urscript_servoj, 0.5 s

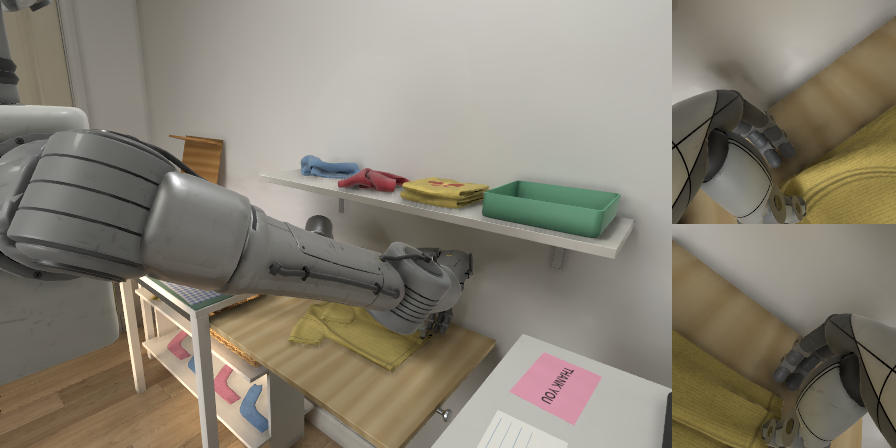R joints 60 25 -50 38 -130 49 -158, 816 -160 753, -9 0 -100, 100 3 -9, 39, tips 14 23 134, 25 78 135, 7 79 135, -12 78 131. L joints 57 25 -65 60 37 -56 57, 805 137 753, -9 0 -100, -100 -3 9, 40, tips 14 -23 134, 25 -79 135, 6 -78 135, -12 -78 131. Torso joints 717. Base. Camera 2 -589 1299, 70 66 -29, 69 -72 2
servoj([1.0479, 0.4399, -0.8751, 0.6555, -2.2664, 0.8473, -2.7601]) # right
rq_move(158) # right
set_thumb([0.014, 0.023, 0.134]) # right
set_index([0.025, 0.078, 0.135]) # right
set_middle([0.007, 0.079, 0.135]) # right
set_ring([-0.012, 0.078, 0.131]) # right
servoj([0.9928, 0.4294, -1.1393, 1.0474, 0.6452, -0.9782, 1.0024]) # left
rq_move(157) # left
set_thumb([0.014, -0.023, 0.134]) # left
set_index([0.025, -0.079, 0.135]) # left
set_middle([0.006, -0.078, 0.135]) # left
set_ring([-0.012, -0.078, 0.131]) # left
set_torso([0.717])
set_base([0.000, 0.000, 0.0000])

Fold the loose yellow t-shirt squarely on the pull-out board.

servoj([1.0491, 0.4419, -0.8809, 0.6612, -2.2941, 0.7998, -2.7343]) # right
rq_move(162) # right
set_thumb([0.014, 0.023, 0.135]) # right
set_index([0.025, 0.077, 0.135]) # right
set_middle([0.007, 0.079, 0.136]) # right
servoj([0.9895, 0.4275, -1.1405, 1.0415, 0.5883, -0.9471, 1.0296]) # left
rq_move(159) # left
set_index([0.025, -0.078, 0.135]) # left
set_ring([-0.012, -0.078, 0.132]) # left
set_base([0.000, 0.000, -0.0001])
